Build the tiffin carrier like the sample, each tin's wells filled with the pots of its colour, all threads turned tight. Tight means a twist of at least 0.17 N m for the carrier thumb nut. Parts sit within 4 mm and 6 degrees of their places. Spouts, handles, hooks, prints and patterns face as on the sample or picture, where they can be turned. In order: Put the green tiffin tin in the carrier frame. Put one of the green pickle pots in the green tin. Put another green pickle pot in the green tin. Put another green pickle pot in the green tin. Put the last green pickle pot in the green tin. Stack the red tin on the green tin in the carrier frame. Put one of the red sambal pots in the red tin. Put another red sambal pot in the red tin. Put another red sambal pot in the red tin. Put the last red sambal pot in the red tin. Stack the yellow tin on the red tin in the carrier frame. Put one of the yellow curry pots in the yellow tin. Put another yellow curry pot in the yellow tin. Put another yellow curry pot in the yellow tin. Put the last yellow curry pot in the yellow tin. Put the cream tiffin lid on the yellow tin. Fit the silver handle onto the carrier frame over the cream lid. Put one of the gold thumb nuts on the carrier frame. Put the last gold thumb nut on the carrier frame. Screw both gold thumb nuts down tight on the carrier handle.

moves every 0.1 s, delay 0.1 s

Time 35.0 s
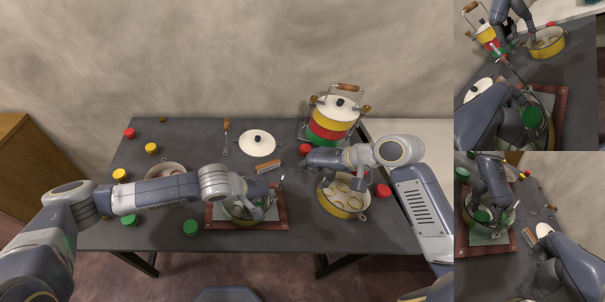C550 R564630330500600501424499565034t515513624i515581625m506544574r490540566l479539560e607610248 L524646316511599487424500435022t515480624i514430625m506455563r490457556l478458551e420602296 E500550

hold
R499500499 Lt500489498i502511498
L499500499t500496500i501504500
Lt500501500i500499500
R499499499 Lt500502500i500498500
Lt500503500i500497500
R499498499 Lt500504500i500496500
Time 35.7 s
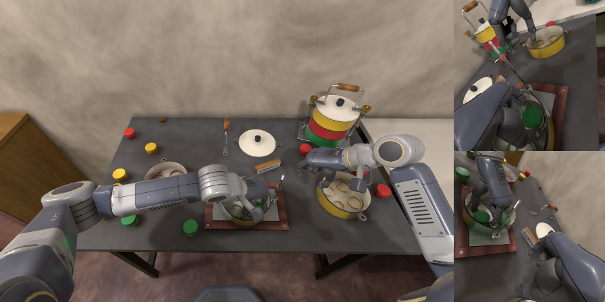C550 R564630330500600501424499565034t515513624i515581625m506544574r490540566l479539560e607610248 L524646316511599487424500434025t515482624i515428625m506455563r490457556l478458551e420602296 E500550

R499491499 Lt500506500i500492500m500501505r500502503l501502503
R497483499 L499497499t500504500m500500506r500501503l501503504
R493476497 L499485499i500496500m500500506r500502506l500501504
R487473495499501500500 L498473502m500500506r500501503l500501502
R479476493499501501500e506488514 L489469512m500501505l500500502e493481510
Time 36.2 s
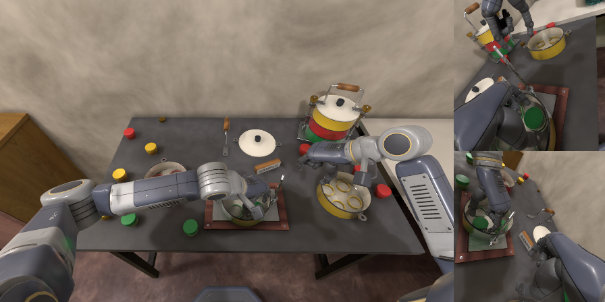C550 R562622329500600501424499566034t515513624i515581625m506544574r490540566l479539560e608608251 L524642316511599487424500434035t515488624i515419625m506456569r490459561l478460555e420601296 E500550

R472482491499501501500 L479472524501500501500r500500502e485477508
R468488489499502501500 L472478534502500502500m500500502l501500502
R466493488499502501500 L468484537502500502500r500500502
R465495488498502502500 L465487537502501502500r500500502l500500502
R465496488498502502500 L464488535502501502500r500500502l500500502
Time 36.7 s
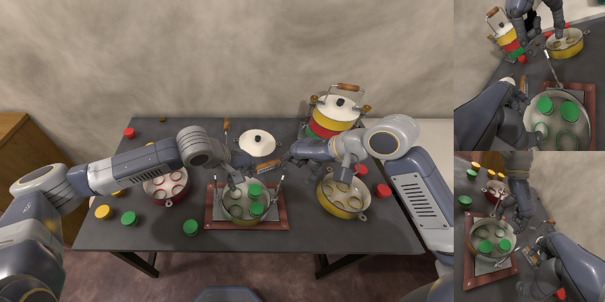C550 R546615325498600498427500568034t515513624i515581625m506544574r490540566l479539560e609604258 L511630332509599490424500434035t515488624i515419625m506457574r490459563l479460557e413591299 E500550

R466496489499502502500 L460490528503501502500r500500502e479488491
R466495489499502501500 L455492520503500502500e475490485
R466495488499502501500 L451496509503500502500r500501501e472496477
R466495488499502501500 L449499499503501502500e470500470
R466496488499502502500 L450503488502501502500e470503464
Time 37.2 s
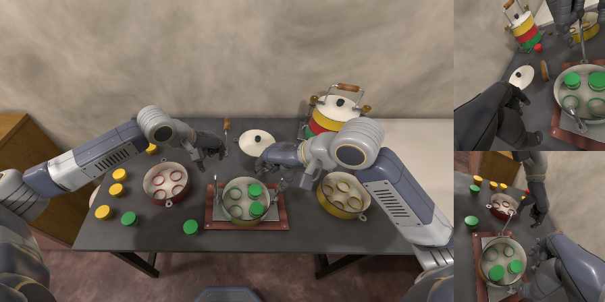C551 R528613319495600496429499571034t515513624i515581625m506544574r490540566l479539560e605604268 L487626344505600495424501435035t515488624i515419625m506456574r490460566l478460559e400586292 E500550

R466496488499502502500 L452505481502501502500e472504459
R466496488498502502500 L453506477502500503500
R466495488 L456505477502500503500
R467495489499502501500e480493528 L465504481
R467495489499502502500e478492527 L474503486501501501500
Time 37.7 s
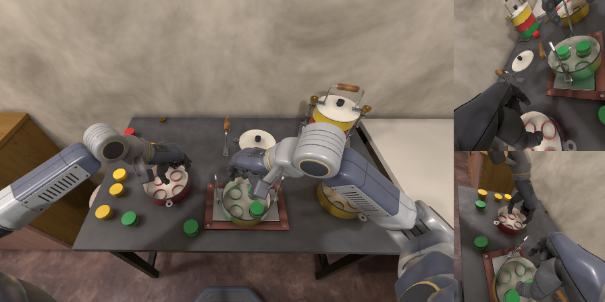C550 R509611313492599493432500573034t515513624i515581625m506544574r490540566l479539560e597603282 L462629334501600499423500436035t515488624i515419625m506456574r490460566l478460559e385589269 E500550

R467496489499502502500 L487502493
R467496489499502502500 L497500498
R467496489498502502500
R468497488
R468501488499502501500 L500499499
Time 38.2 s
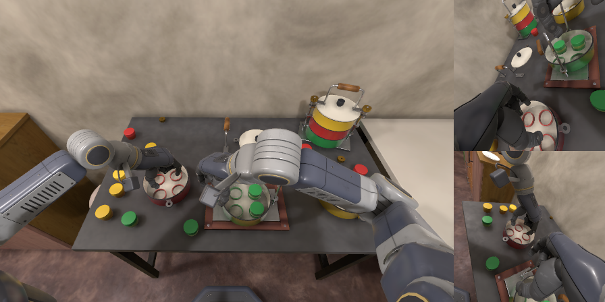C550 R491609308489599491434500576034t515513624i515581625m506544574r490540566l479539560e582599296 L457630332500600500423500437035t515488624i515419625m506456574r490460566l478460559e383589261 E500550

R468507489499502502500e473498511
R473516490499502502500
R479524492
R487530494
R494533497
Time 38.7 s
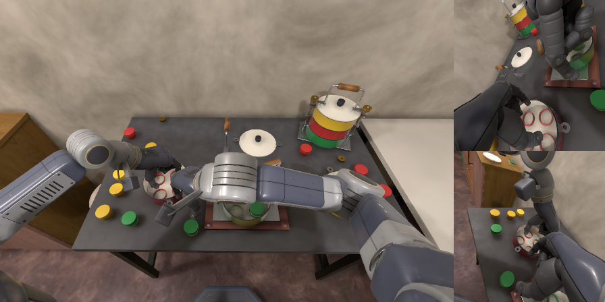C550 R477615304487599489437500577034t515513624i515581625m506544574r490540566l479539560e570600300 L457630332500600500423500437035t515488624i515419625m506456574r490460566l478460559e383589261 E500550

R499535498e510517483
R501535499e511515483
R501533499e510514484 L501500499
R501530499e508512485
R501523499e506508489
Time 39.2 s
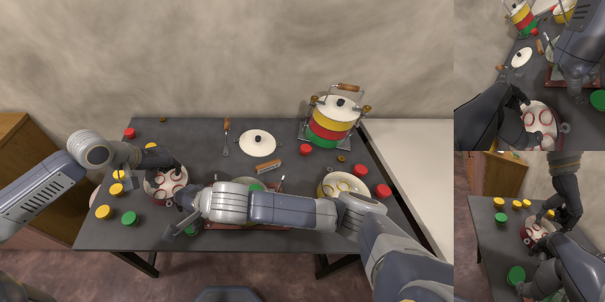C550 R475635303487599489437500577034t515513624i515581625m506544574r490540566l479539560e573609292 L457630332500600500423500437035t515488624i515419625m506456574r490460566l478460559e383589261 E500550

R501516499
R501508499
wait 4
R501499499
L502499499
hold
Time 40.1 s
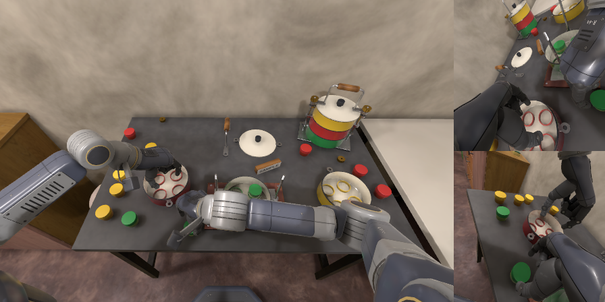C550 R475642303487599490437500577034t515513624i515581625m506544574r490540566l479539560e575612288 L457630332500600500423500437035t515488624i515419625m506456574r490460566l478460559e383589261 E500550

hold
hold
R502508500499501500500
R503517500
R502519500
R501516500
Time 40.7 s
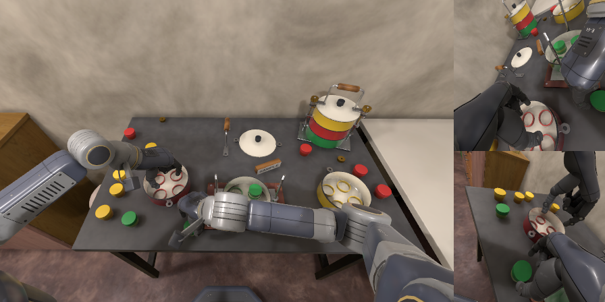C550 R475645303487598489437501578034t515513624i515581625m506544574r490540566l479539560e576613286 L457630332500600500423500437035t515488624i515419625m506456574r490460566l478460559e383589261 E500550

R501509499
R501503499
hold
hold
Rt500504500i500496500 L497501496501495502500
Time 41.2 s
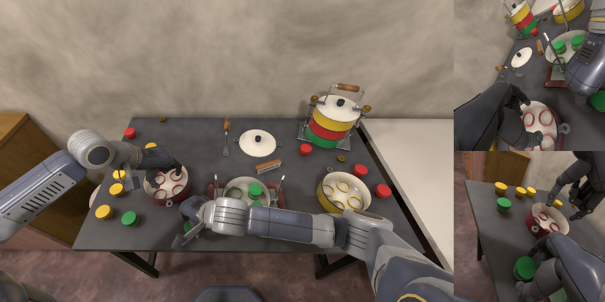C550 R475650303487598489437501578034t515513624i515581625m506544574r490540566l479539560e576615284 L457630332500600500423500437035t515488624i515419625m506456574r490460566l478460559e383589261 E500550

R501500499t500505500i500495500 L492502492501491503500
Rt500505500i500495500 L488503488502487504500
Rt500504500i500495500 L486505487502485506500
Rt500504500i500495500 L486505486502484506500e498502484
Rt500504500i500495500 L485505487502483506500
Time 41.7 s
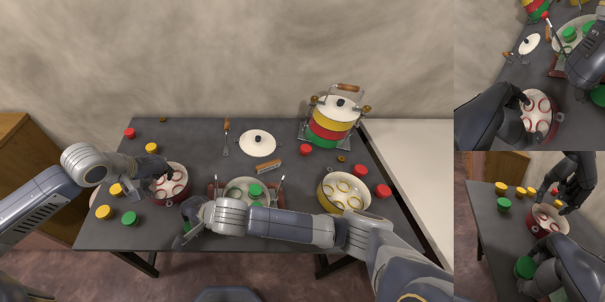C550 R475650303487598489437500578026t515518624i515574625m506544574r490540566l479539560e576615284 L451632327493600502438497422035t515488624i515419625m506456574r490460566l478460559e382590255 E500550

Rt500499500i500499500 L485505487502483506500
R501497499t500505499i500495499r500500499 L486504487502484506500
R503485499t500511498i501490498m500500497r500500497l501500497e502494506 L486504486502484506500
R509472498t501515497i502486497e505490509 L485505487502484506500
R524466496m500500497r500500497e518489503 L485505487502484506500
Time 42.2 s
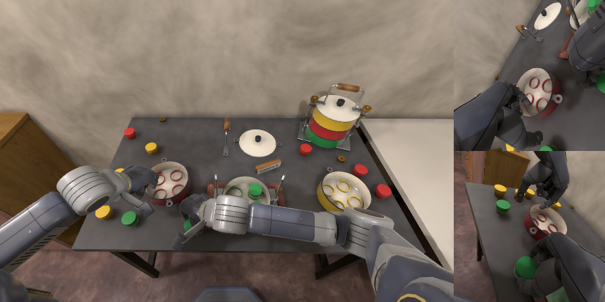C550 R476646303487598489437500578023t515520624i515572625m506544572r490540564l479539558e577614285 L442635320482598502466496406035t515488624i515419625m506456574r490460566l478460559e382594246 E500550

R538465495t501514498i501485497m500500497r500500497l501500497e531489495 L485505487502483506500
R545465494m500500497e537487491 L485504487502483506500
R546466495500499500500m500500497r500500497e538486488 L485504487502484506500
R544469503m500500497r500500497l500500498e537484486 L485505487502484506500
R541474514e534482486 L486506488502485506500
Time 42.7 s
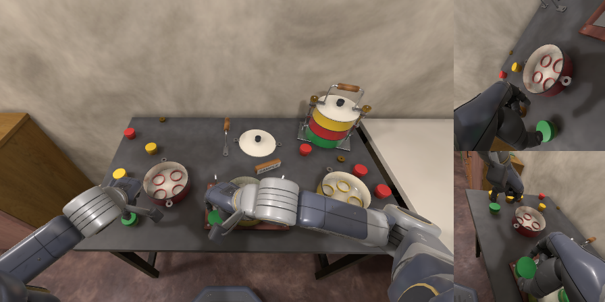C550 R496627301486598489437499578022t515520624i515571625m506544568r490540560l479539554e591607282 L432638314472596499496498400035t515488624i515419625m506456574r490460566l478460559e385599239 E500550

R531490529t501515497m500500497r500501498l500501498e525486488 L489507490502488505500
R520508539e514494490 L492509493501492503500
R510530530e506507484 L496506497500496502500
R504545513m500501498r499501499l500501499e502516477
R501544502e500516478
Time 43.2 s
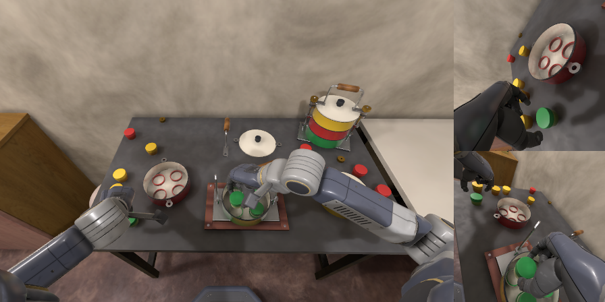C550 R509632315487598489437500577022t515521624i515571625m506544564r490541558l479540552e602603274 L428641310466594496513500401035t515488624i515419625m506456574r490460566l478460559e387602237 E500550

R500532499e500512484 L501500498500500500500
R500517499r500501499l500501499e500506492
hold
hold
R500499499
L500501499
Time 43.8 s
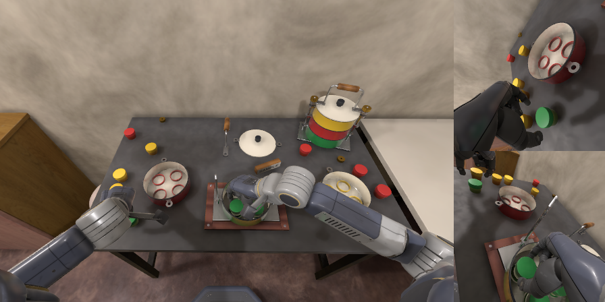C550 R509643316486598489437500577022t515521624i515571625m506545563r490542556l478542551e602608268 L428641310466594496513500401035t515488624i515419625m506456574r490460566l478460559e387603237 E500550

R499503500 L500508499
R499506500 L500516499
R499508500 L500518499
R500507499 L500516500
R500504499 L500509500
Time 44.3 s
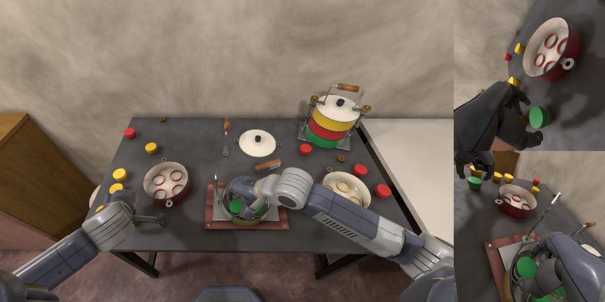C550 R508646316487598489437500577022t515521624i515571625m506545563r490542556l478542551e601609267 L428647310466594496513500401035t515488624i515419625m506456574r490460566l478460559e388603236 E500550

L500503499
hold
hold
Rt500507499i501493499 L500500499t500495500i500505500
R501500499t500501500i500500501
Rt500498500i500502500 Lt500495500i500505500
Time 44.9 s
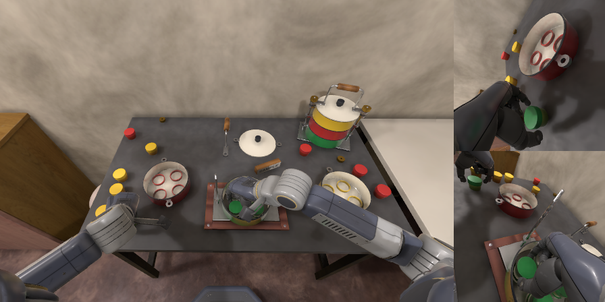C550 R508646316486598489437500577023t515520624i515571625m506545563r490542556l478542551e601609267 L428650310466594496513500401032t515486624i515422625m506456574r490460566l478460559e388603235 E500550

Rt500497500i500502500 Lt500496500i500505500
Rt500496500i500503499 Lt500496500i500505500
Rt500493500i500508500m500499503r500499502l500499501 Lt500496500i500505500
Rt500495500m500500506r500497503l501497503 Lt500499500i500501500
R500497499i500504500m500500506r500499506l500499504 L501497500t501495499i501506499m500500499
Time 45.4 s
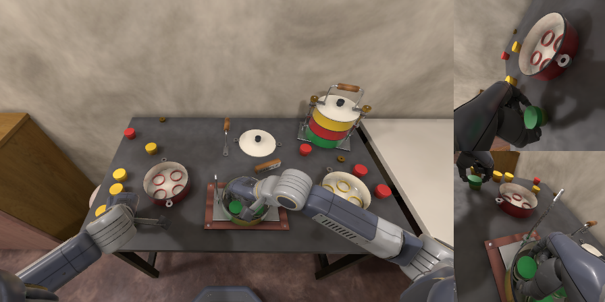C550 R509647316487598489437500577032t515514625i514578625m506544564r490541557l478541551e601609267 L428650310466594496513500401024t515481625i515427626m506457574r490460566l478460559e388603235 E500550

R500485499m500500506r500499504l500499503 L503486501500501500500t501490498i501511498m500500497r500500497l501500498
R502472502m500499505r500500503l500501504 L508473503500503500500t501486497i502515496
R510471515501500499500m500499504r500500502l501499504 L520467509500508500500m500500497r500500497l501500497
R519476530502501497500m500500503r500500502l501499504 L533466515500512500500t501485498i502515497m500500497r500500497
R525483540503502496500r500500502e508479516 L540467519500515500500t501485497i501514497m500500497r500500497l501500498e512509554
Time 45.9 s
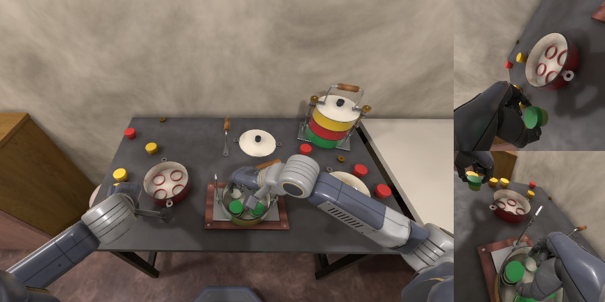C550 R512636321488599490437500578034t515512625i515580625m506543573r490540563l479540558e603606271 L434638314466594499505500400022t515480624i516430625m506456571r490460563l479460557e389604241 E500550

R528489544504503496500r500500502e508480514 L541468520500515501500m500500497r500500497l500500498e514504558
R529492544504502496500r500500502e506482511 L540468519500515501500m500500497r500500497l500500498e517499558
R530493542503502496500e504484510 L539468519500515500500e519493556
R532495541503502495500e504486508 L539468519500515500500m500500497r500499497l500499498e519486554
R534497539504503495500e504488506 L540468519500515500500e521482552
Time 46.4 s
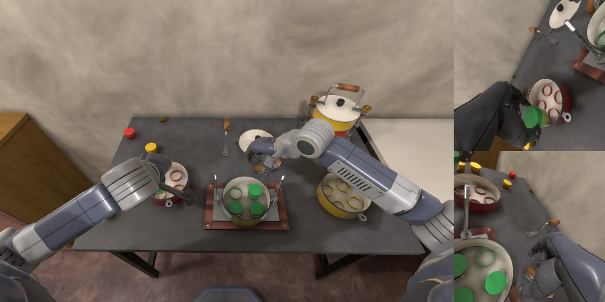C550 R527631344496600496440501580035t515512625i515580625m506544574r490540566l479539559e606596278 L455621325466594507477499403022t515479624i515429625m506456566r490460559l479460554e397605271 E500550

R538500536504503496500e505490502 L540468520501515500500e522479547
R541502534504502496500 L541468519501515499500m500499498r500499499l500499499e523477542
R543504530504502495500 L542469516500516499500
R544507527504503495500 L544473513500516500500
R546510524504503495500 L548480506501516500500t500486497r499499499l500499499
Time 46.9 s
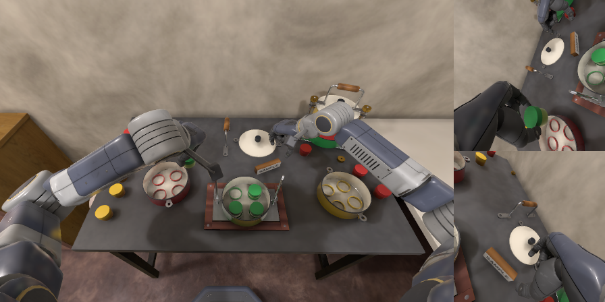C551 R549632363504600502444501583035t515512625i515580625m506544574r490540566l479539559e608590279 L478604335470594516450499414022t515479624i515429625m506455563r490459557l478459552e410593296 E500550

R547511522504502495500e504498496 L551487498501516500500
R546511521504502495500e503498498 L551498490500516499500
R544511520504502496500e501499500 L547510487500514499500e526499510
R534512515503502497500 L535528489500510499500e515510500
R522511510502501497500 L522542492501507499500e504521491
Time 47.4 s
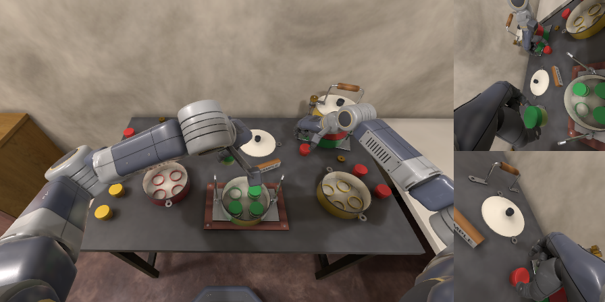C551 R574639376512599508447499585035t515512625i514580625m506544574r490540566l479539559e609590277 L505603332476594524428499431022t515480624i515429625m506455563r490458556l478458551e427588307 E500550

R509507504 L510551495e495527484
L502554498
L498554499
L498552498
L499543498e494516484
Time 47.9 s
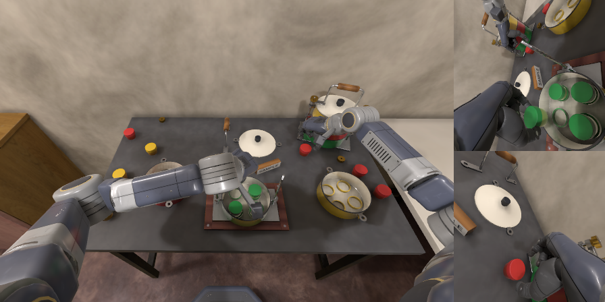C551 R579641377514599509448500585035t515512625i514580625m506544574r490540566l479539559e609590277 L509632331477594526425500434022t515480624i515429625m506455563r490458556l478458551e425601299 E500550

L500531499
L499516499500500500500
L499505499
hold
hold
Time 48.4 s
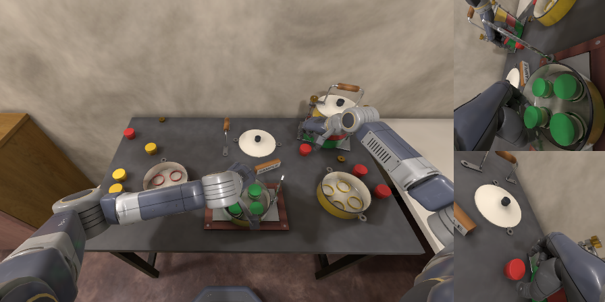C551 R579642377514599509448500585035t515512625i514580625m506544574r490540566l479539559e609590277 L509643331477594526425500434022t515480624i515429625m506455563r490458556l478458551e423606294 E500550

hold
hold
R498499499
L498498499
R498499499
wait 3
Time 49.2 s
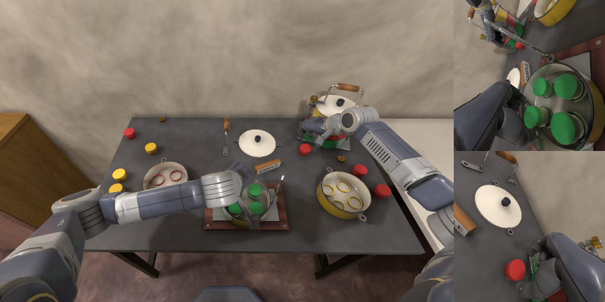C551 R578642377514599509448500585035t515512625i514580625m506544574r490540566l479539559e609590278 L509643331477594526425500434022t515480624i515429625m506455563r490458556l478458551e423606294 E500550

L500504499
L500508499
L500508499
L500507499
hold
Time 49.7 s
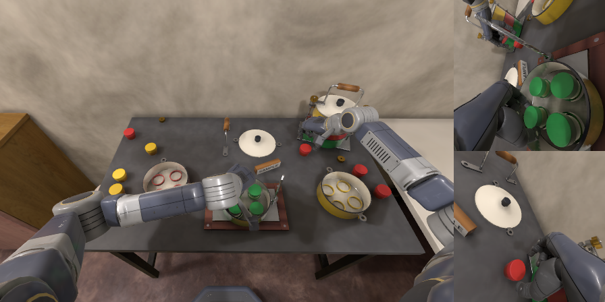C551 R578642377514599509448500585035t515512625i514580625m506544574r490540566l479539559e609590278 L509646331477594526425500434022t515480624i515429625m506455563r490458556l478458551e423607293 E500550

L499501499
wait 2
Lt500493499i501507499
L499500500t501500500i500500501
Lt500502500i500498500
Lt500503500i500498500
Lt500503500i500497499
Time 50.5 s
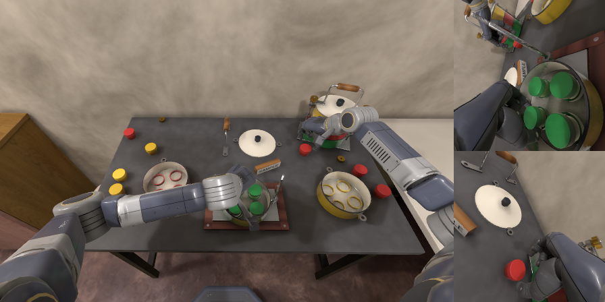C550 R578642378514599509448500585035t515512625i514580625m506544574r490540566l479539559e609590278 L509646331477594526425500434025t514482624i514427626m506455563r490458556l478458551e423608292 E500550

Lt500507500i500492500m500501503r500501502l500501501
Lt501505500m500500506r500501506l501502504
L499497498t501503500i501495500m500500506r500501505l500501503
L499485499m500500506l501502505
L499470500m500500505r500500502l500500503
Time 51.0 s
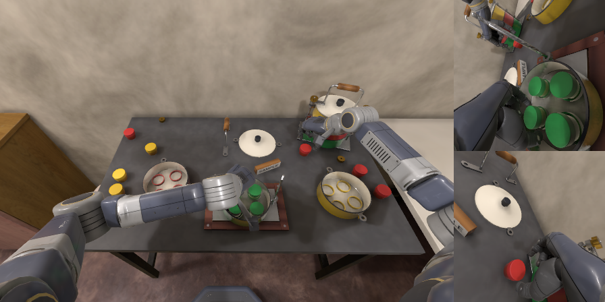C551 R578642377514599509448500585035t515512625i514580625m506544574r490540566l479539559e609590278 L509646331477594526425500434035t515488624i515419625m506456569r490459561l478459554e423608292 E500550

L499457500m500501504r500500502l500500503e503482517
L496450502499501500500m500500503r500500502l500500502e502477519
L490450510499503498500r500500502e493477514
L482457519498505497500m500500501r500500502
L473470530498508496500r500500502l501500501
